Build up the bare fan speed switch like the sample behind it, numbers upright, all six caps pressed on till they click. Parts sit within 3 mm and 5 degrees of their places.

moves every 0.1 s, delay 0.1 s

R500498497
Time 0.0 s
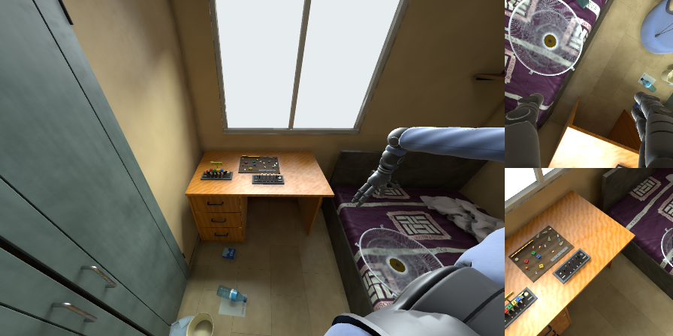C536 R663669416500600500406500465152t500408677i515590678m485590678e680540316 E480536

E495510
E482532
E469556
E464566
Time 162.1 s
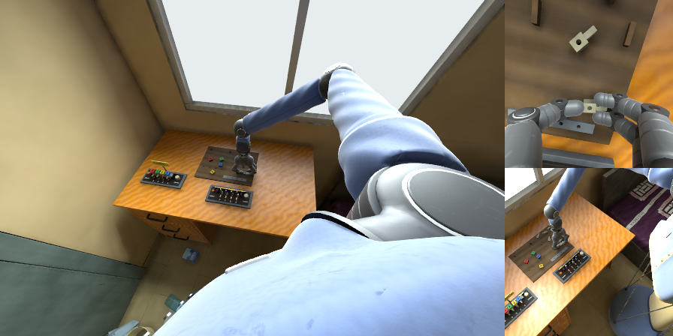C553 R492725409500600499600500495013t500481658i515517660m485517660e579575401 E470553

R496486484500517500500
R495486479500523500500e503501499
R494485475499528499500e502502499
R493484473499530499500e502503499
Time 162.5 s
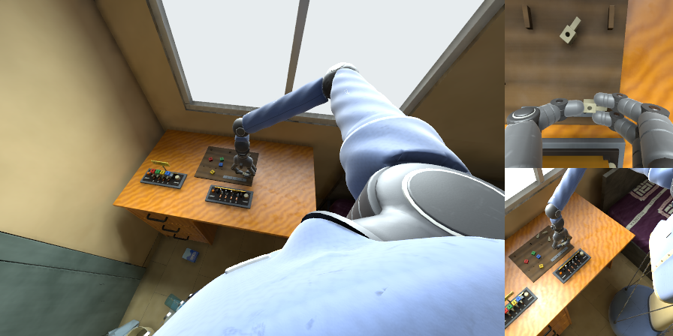C553 R490720403499600500595500470013t500481658i515517660m485516660e581575400 E470553

R493485473500531499500e502505499
R493486474500531499500e502506499
R494486473499531499500e501505499
R493487473499531500500e499502500
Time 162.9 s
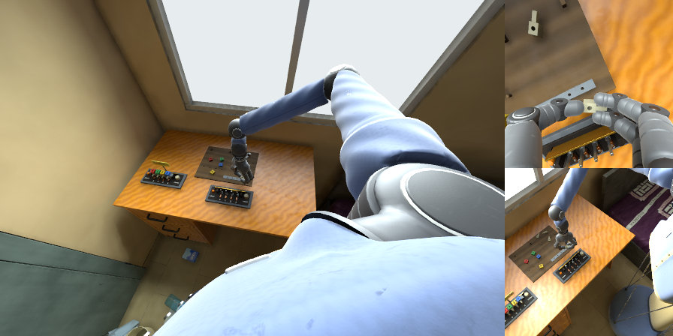C553 R488714392500600499571499430013t500481658i515517660m485516660e582576400 E470553

R493488473499531499500e498504500
R493489474499531499500e497508499
R494491474499530499500e497508499
R494495474499529499500e495507500
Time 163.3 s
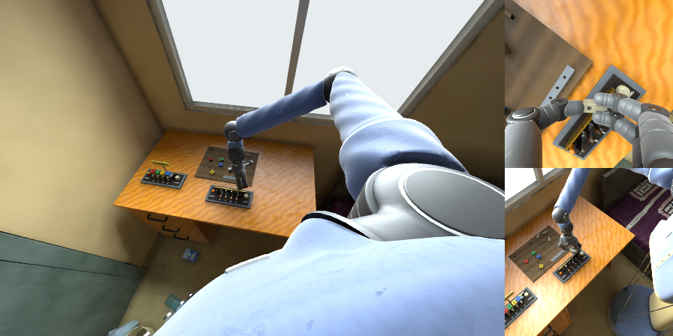C553 R485709381500600498531498405013t500481658i515517660m485516660e581578400 E470553

R494498476499528499500
R495500480500523499500
R497501485500517499500
R498501490499510500500
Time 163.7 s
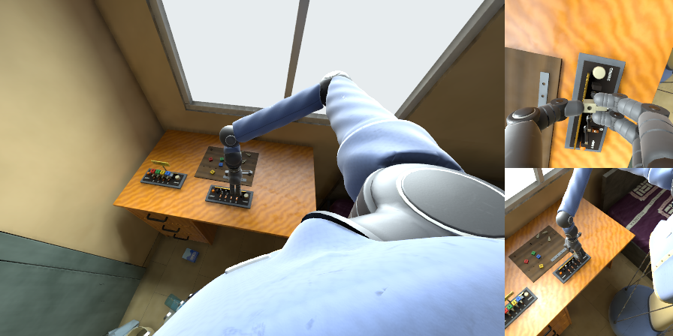C553 R483708371500600497491497400013t500481658i515517660m485516660e578582400 E470553

R499501495499504500500
R499500498
hold
hold
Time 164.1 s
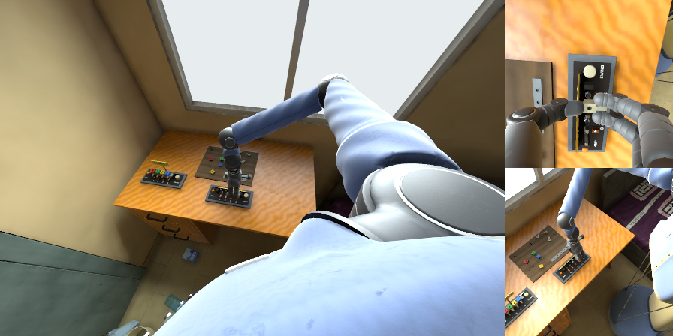C553 R482709369500600496481497402013t500481658i515517660m485516660e577583400 E470553

hold
R500499498501501500500
hold
R500498499500500500500
hold
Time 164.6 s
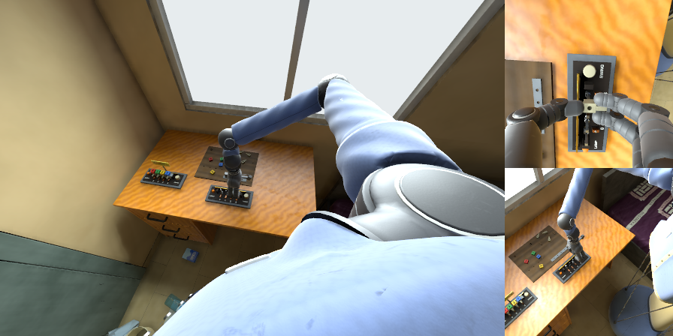C553 R482709368500600497480497402013t500481658i515517660m485516660e577584400 E470553

hold
hold
R500501499
R500503499501499500500
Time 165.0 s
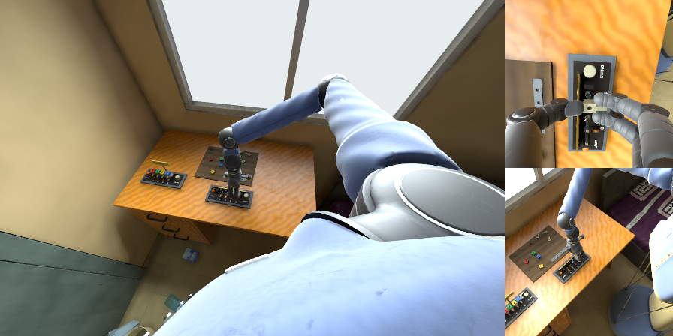C553 R482709369500600497480497402013t500481658i515517660m485516660e578583400 E470553

R500503499
R500503498
R500504498
R500505499
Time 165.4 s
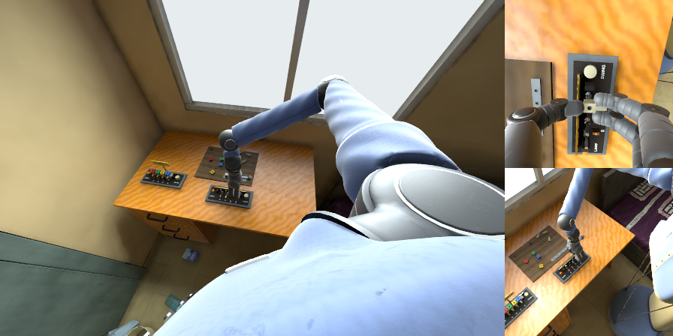C553 R482711369500600497481497402013t500481658i515517660m485516660e577584399 E470553

R499507499
R499508499
R500506499
R500503499
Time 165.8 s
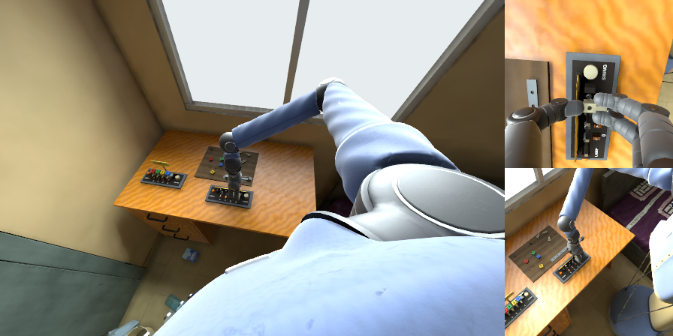C553 R482715369500600497481497402013t500481658i515517660m485516660e577587399 E470553

hold
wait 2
R500499499t500501499i500499499m500499499
Rt500499500i500499500m500499500
Rt500498500i500502500m500502500
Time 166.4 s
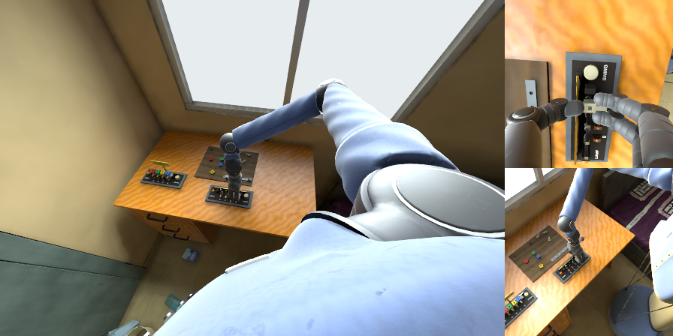C553 R482716369500600498481498402013t500481658i515517660m485516660e577587399 E470553

Rt500497500i500503500m500503500
Rt500496500i500504500m500504500
Rt500497500i500504500m500504500
Rm500503500
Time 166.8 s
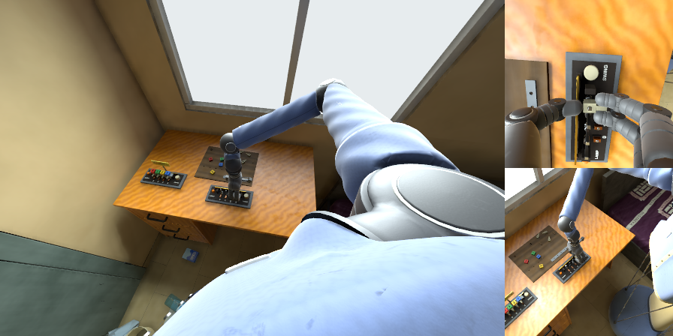C553 R482716369500600498481498402019t500478658i515520660m485519660e577587399 E470553

hold
hold
hold
R499500498504500499500
R499502498510500498500
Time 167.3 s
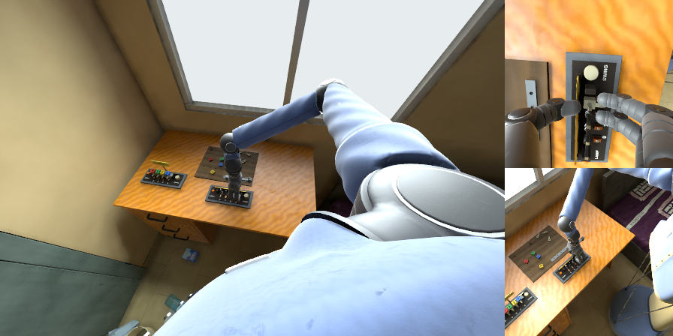C553 R482716369500600497481498402023t500476658i515522660m485522660e577587399 E470553

R499502498513500498500
R500502498511500498500e483502502
R500501498507500499500
R500498499
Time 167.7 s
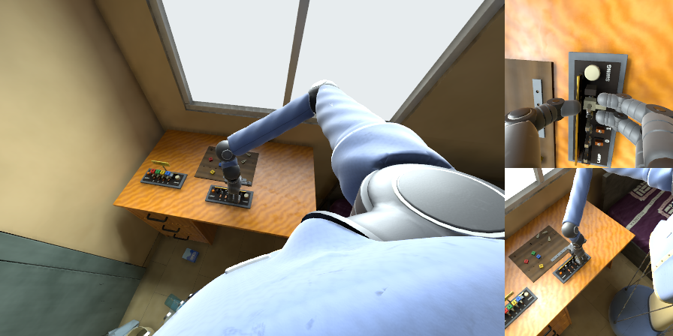C553 R482717369502599513481513403023t500476658i515522660m485522660e570589400 E470553

R500494499
R500490499
R500486499500499500500e500487503
R500480501500497499500e496474507
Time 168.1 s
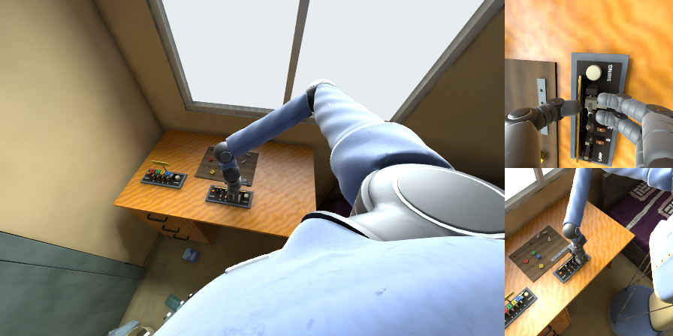C553 R482716369503599515481516403023t500476658i515522660m485522660e569588400 E470553

R500478507499491498500e498471506
R501483515498482497500e508477503
R502489523498475497500e515482501
R503494528497469496500
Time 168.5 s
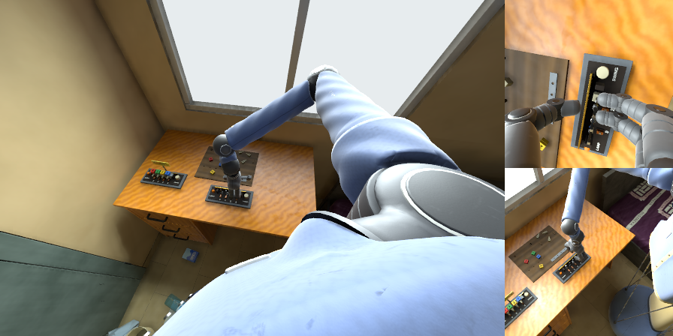C553 R483708373503599515497515401023t500476658i515522660m485522660e568577402 E470553

R503497531497466496500
R502500530497466496500e517497498
R501501529497466497500
R502503530498465497500
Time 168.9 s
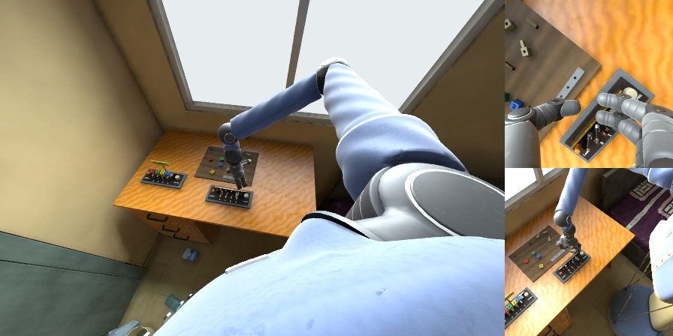C553 R484707386502599511545509411023t500476658i515522660m485522660e574572402 E470553

R503505532498464497500
R503506532498464498500
R503506532497464498500e501491501
R504507532497463498500
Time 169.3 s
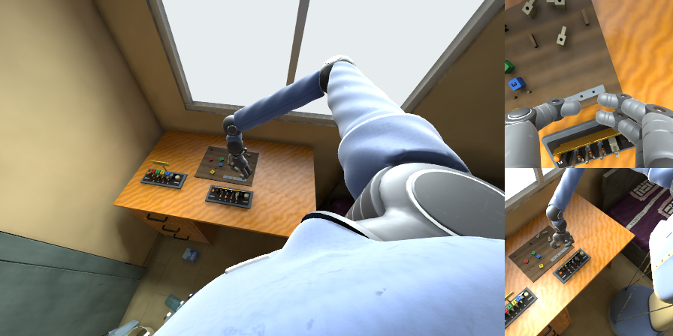C553 R485709400501600508585503447023t500476658i515522660m485522660e577570402 E470553

R502507534498462499500
R503508533498461499500
R503508534498461499500e491493502
R503507533498463500500e489494502
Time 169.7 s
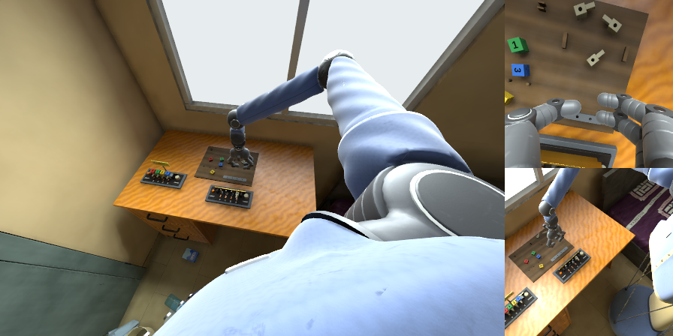C553 R486713415501600503600499503023t500476658i515522660m485522660e575566403 E470553

R503506531498465500500e492500501
R502505524499471500500e492505501
R502504518500478500500e492504501
R501501511500487500500e495500500
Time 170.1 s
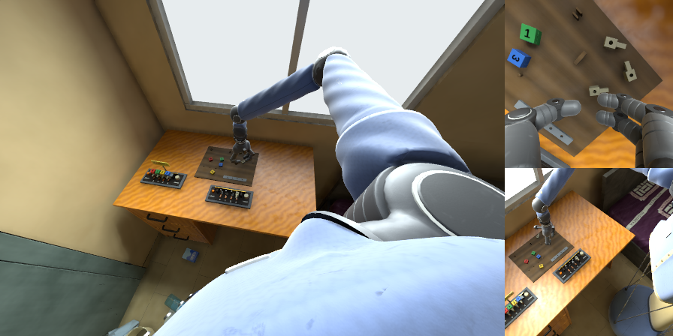C553 R488717429500600500585500552023t500476658i515522660m485522660e571565403 E470553

R500500504500494500500e496501500
R500500501500497500500e497502500
R500499499
hold
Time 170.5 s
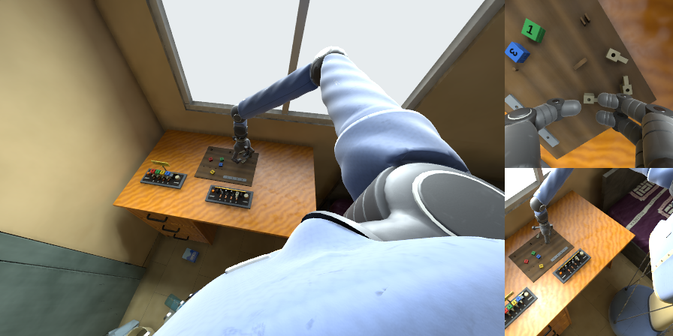C553 R488718433500600499577501563023t500476658i515522660m485522660e569564403 E470553

hold
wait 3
R499502498
R499506498
R499510498501500500500
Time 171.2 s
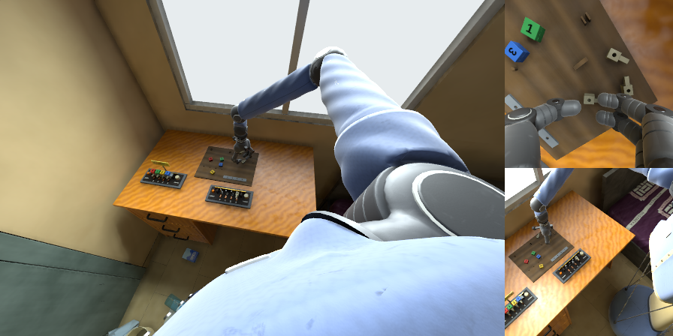C553 R488719432500600499577500563023t500476658i515522660m485522660e569565403 E470553

R499511499
R500510499
R500508499
R500505499
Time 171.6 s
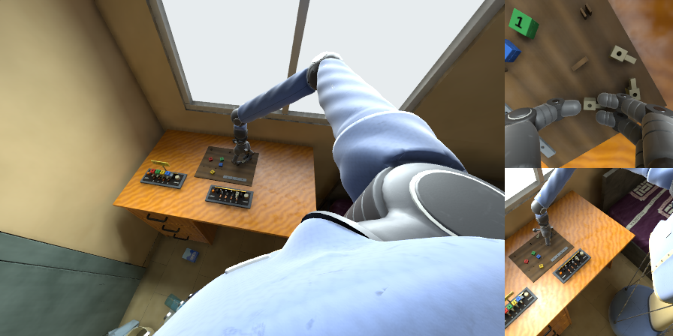C553 R488724432500600500577500563023t500476658i515522660m485522660e567568403 E470553

R500502499
hold
hold
Rt500505500i500496500m500496500
Rt500506500i500495500m500495500
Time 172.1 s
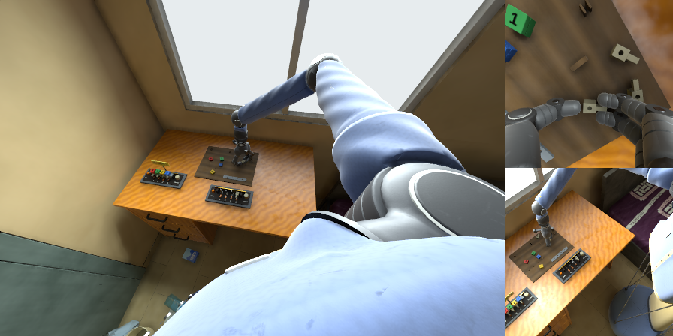C553 R488726432500600500577500563023t500476658i515522660m485522660e567569403 E470553

Ri500495500m500495500
Rt500503500i500495500m500495500
Rt500498500i500499500m500499500
Rt500500499i500499499m500499499
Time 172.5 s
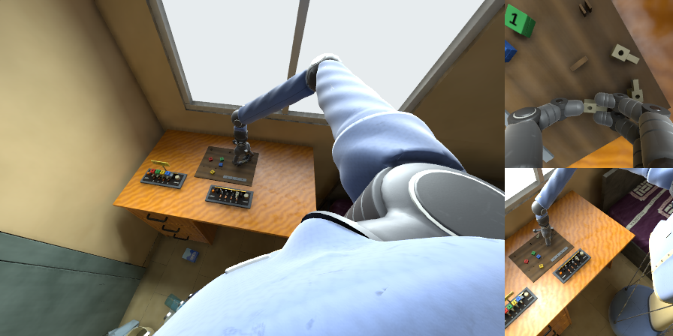C553 R488726432500600500577500563014t500481659i515517660m485518661e567569403 E470553

Rt500502498i500498498m500498498
Rt500503498
Rt500504499m500497499
Ri500498500
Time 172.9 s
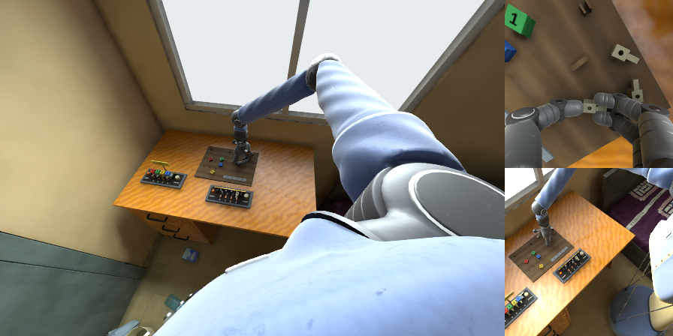C553 R488726432500600500577500563014t500481658i515516659m485517660e567569403 E470553

Rt500503499
hold
Ri500497499
hold
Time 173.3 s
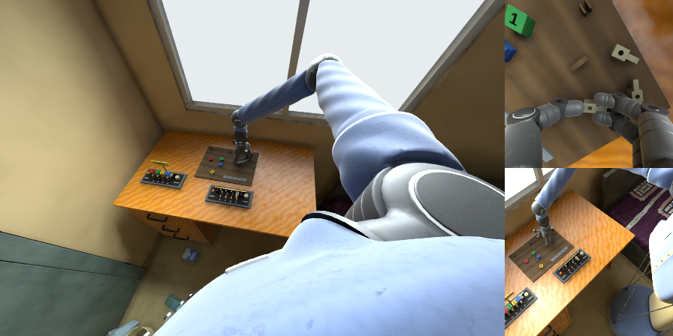C553 R488726432500600500577500563013t500481658i515517660m485517660e567569403 E470553

R499497499
R499496498500501500500
R499494496500502500500
R499492494500505500500
R497490487500513500500
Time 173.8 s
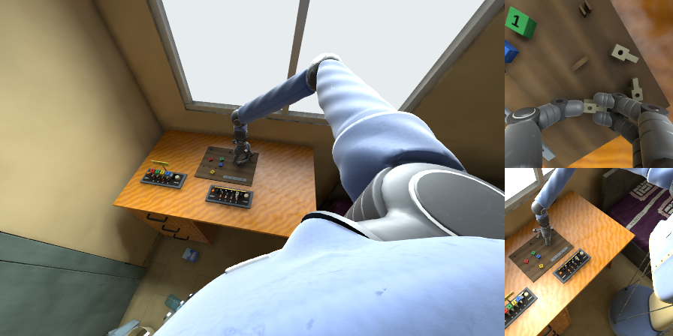C553 R488725432500600500578500562013t500481658i515516660m485517660e567569403 E470553

R496489479500522500500
R494488472500529500500
R493488468500535500500
R492487466500537500500e507507498
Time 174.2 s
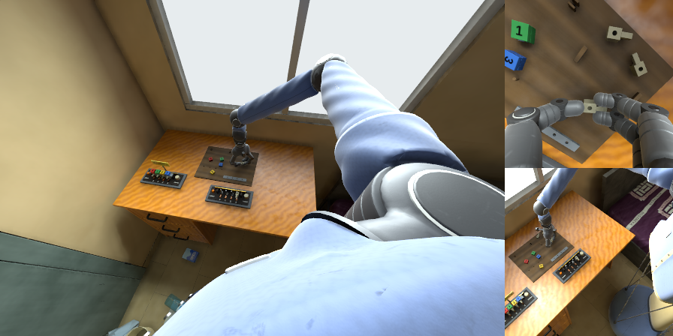C553 R486721424500600500594500535013t500481658i515516660m485517660e571570402 E470553

R492487465499538500500e506507498
R492488465499538500500e504509498
R493489464499538499500
R492488465500538499500
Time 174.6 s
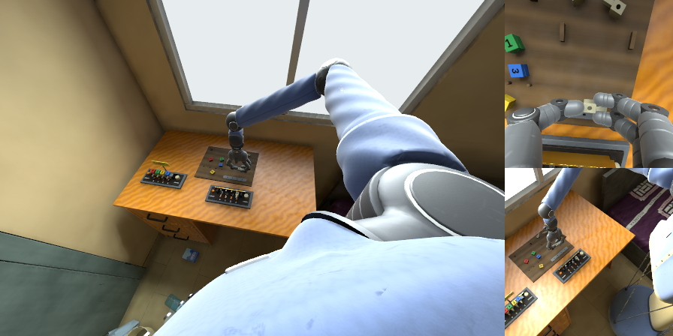C553 R483716409499600500598501478013t500481658i515516660m485517660e575573402 E470553

R492488465500538500500
R492489465499538500500
R492490465499538500500e497508499
R492491465499538499500e494507500
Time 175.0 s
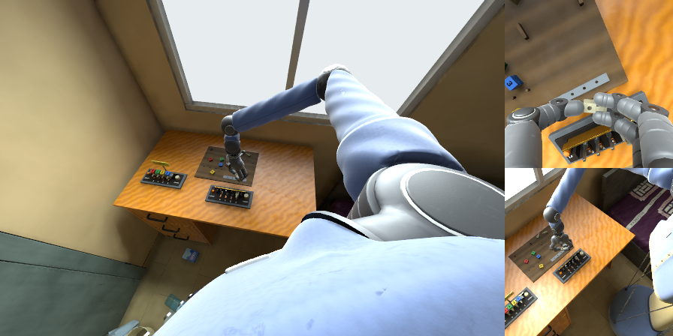C553 R480711394500600500569500428013t500481658i515516660m485517660e576577401 E470553

R492492466500538499500e494511499
R493495466500536499500e494512499
R493497468499534500500e493512498
R494499474499528500500e495509499
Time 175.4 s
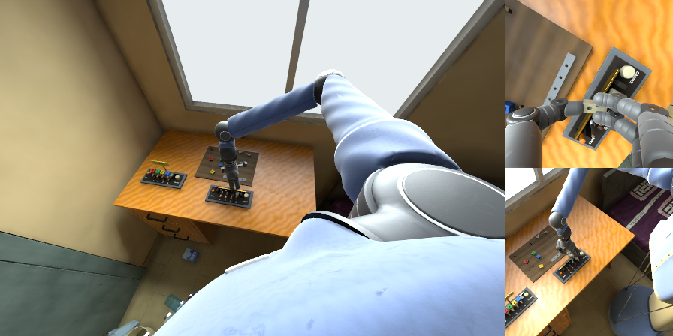C553 R476708379500600500519500402013t500481658i515516660m485517660e573581401 E470553

R495501480500521500500e494508499
R497501488500513499500e497508499
R499500493499506499500e500505499
hold
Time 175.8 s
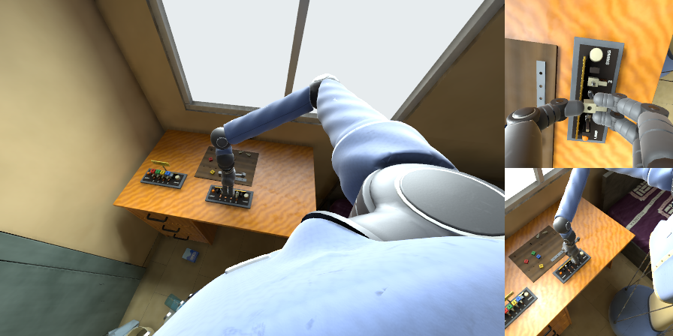C553 R475709371500600499486499401013t500481658i515516660m485517660e570585400 E470553

R500499499500500500500
hold
hold
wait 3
R499501498
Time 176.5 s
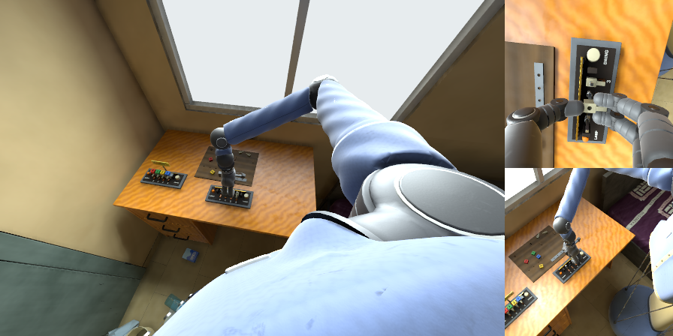C553 R475709370500600499484499401013t500481658i515516660m485517660e570585400 E470553

R499504497
R499505497
R499503498
R500504499
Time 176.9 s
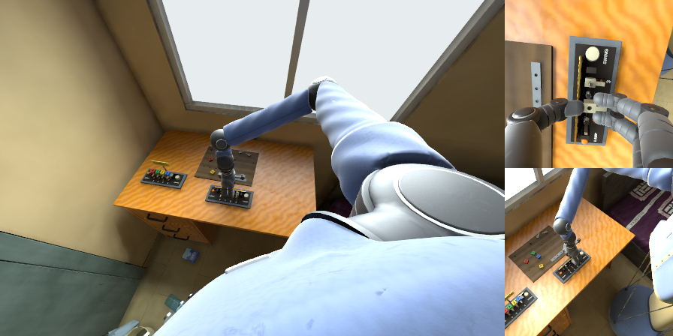C553 R474711370501600499484499401013t500481658i515516660m485517660e569586400 E470553

R500506499
R500508499
R499508499
R499506499
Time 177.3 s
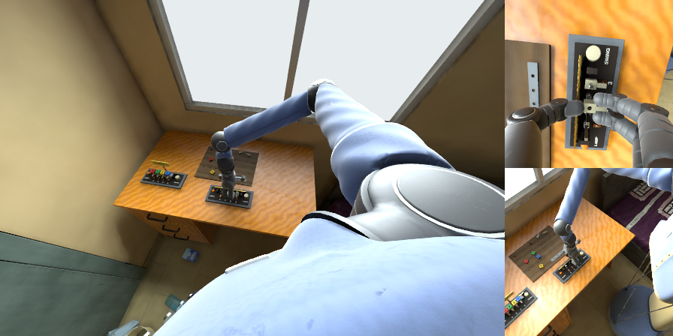C553 R474714370501600499484499401012t500481658i515516660m485517660e569588400 E470553

R499504499
R499502498m500497499
hold
R500499499
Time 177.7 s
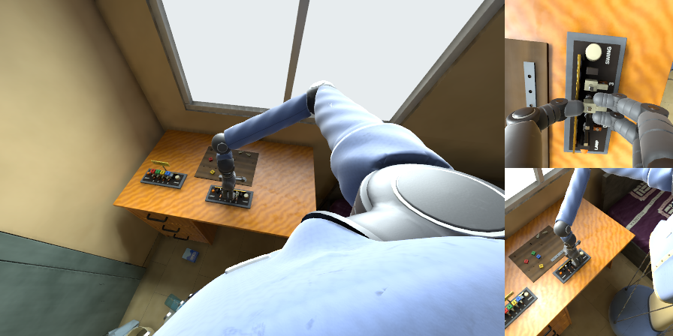C553 R474716370500600499484499401012t500481658i515516660m485517660e569590399 E470553

hold
Rt500502499i500498499
Rt500501500i500499500m500499500
Rt500499500i500501500m500501500
Rt500498500i500502500m500502500
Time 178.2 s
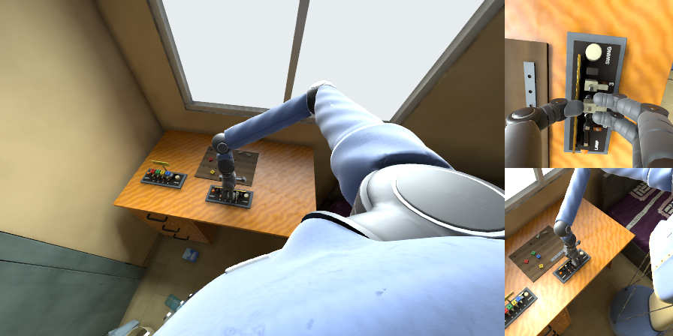C553 R474716370500600499484499401013t500481658i515516660m485517660e569590399 E470553

Rt500496500i500504500m500504500
Rt500496500i500504500m500504500
Rt500498500
Rt500499500i500503500m500502500
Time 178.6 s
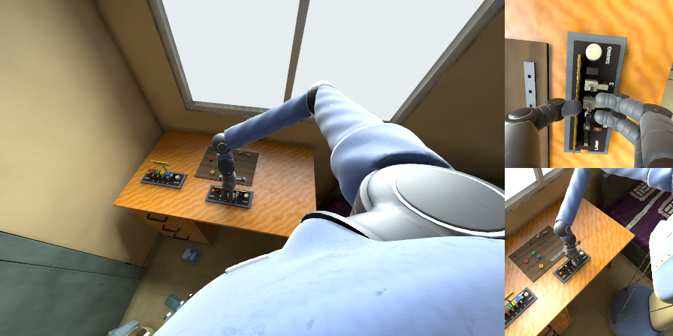C553 R474716370500600499484499401021t500477658i515520660m485521660e569590399 E470553

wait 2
R499499498501500500500
R499500498507501499500
R500501498512502498500
R500502498511502499500
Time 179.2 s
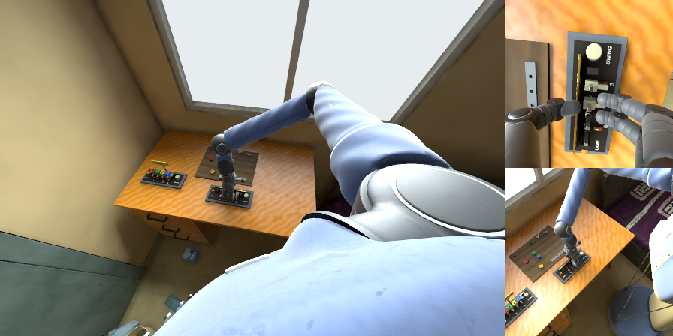C553 R474717370501600503483503401023t500476658i515522660m485522660e567590399 E470553

R499501498508501499500e487501501
R500499498505501499500e489496502
R500496499e493490503
R499492499e496486504
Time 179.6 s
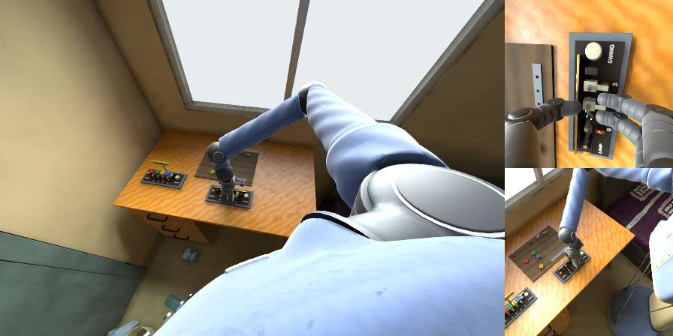C553 R475718370503599515481516403023t500476658i515522660m485522660e561590400 E470553

R500489498e497485504
R500486499e500485504
R500485499
R500484502500502500500
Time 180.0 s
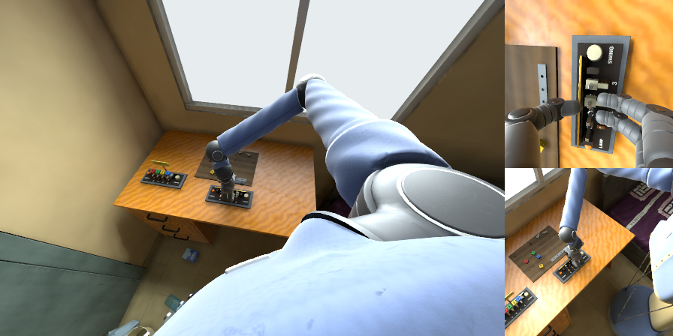C553 R475714370503599516481516403023t500476658i515522660m485522660e559584402 E470553

R502485506500505501500
R505489516499512502500
R508493526499520503500
R512496537499527504500
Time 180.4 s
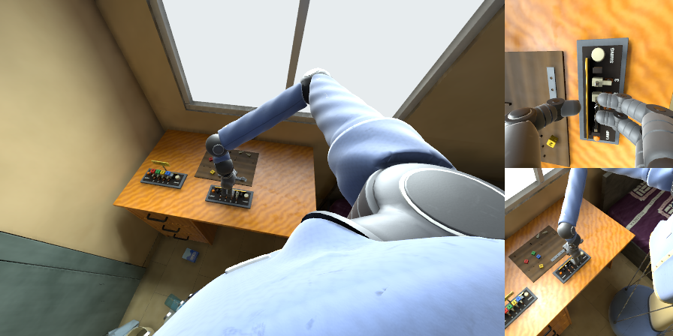C553 R476708374502599515472515405023t500476658i515522660m485522660e563580402 E470553

R513499543498532505500
R514502547498534505500e532499495
R515505547498534504500e527501495
R514505547498535504500e523503495
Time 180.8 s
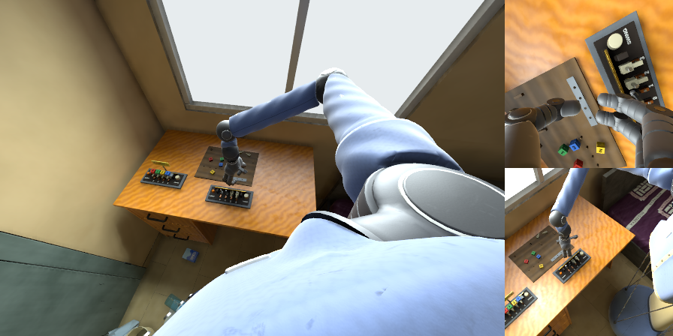C553 R481708393502599511431509428023t500476658i515522660m485522660e576579401 E470553

R515506546499535504500e519504495
R515506547499535504500
R514508547498535503500
R515508547498535502500
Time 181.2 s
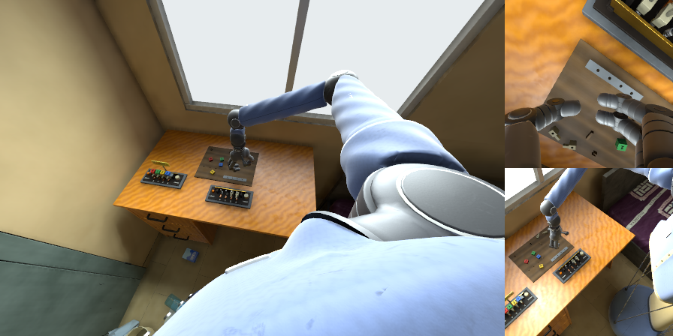C553 R488711414501600506403503474023t500476658i515522660m485522660e585581398 E470553

R514507547499534502500
R514507546499533502500
R513506542499531502500e496509499
R510504534499525501500e493506500
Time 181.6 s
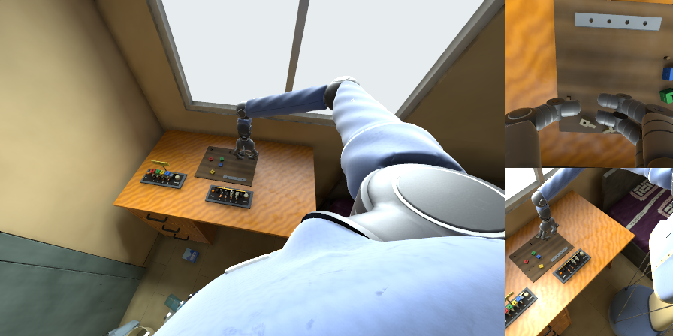C553 R494716435500600502404500527023t500476658i515522660m485522660e586585397 E470553

R507503524500519500500e491506501
R505502513500512500500
R502500506500505500500
R501499502501501500500
